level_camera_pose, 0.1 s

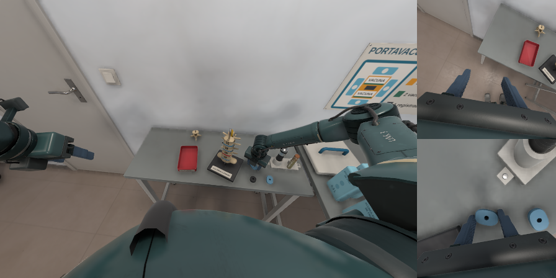R 244 632 417, 12 98 15, 78 0 -62, 45. L -366 306 228, -6 90 43, 99 0 12, 66. Base. Camera 646, 0 72 70, 100 0 0
R561658354512598515578500438045 L408577307494590543599500512066 B500500500

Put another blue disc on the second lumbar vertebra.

R561656354512598515578500438042
